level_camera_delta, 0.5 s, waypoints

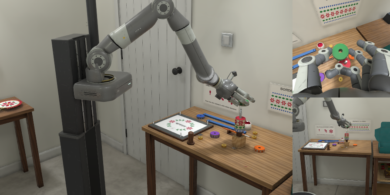R 497 596 1614, 77 61 18, 23 0 -97, 47, tips 0 -39 175, 30 55 178, 0 32 179, -30 -25 119. Base. Camera 853, -1 33 94, 100 3 0

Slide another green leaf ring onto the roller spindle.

R481506473500500500486t500510498i500501501m500486496r500500500 B500500500
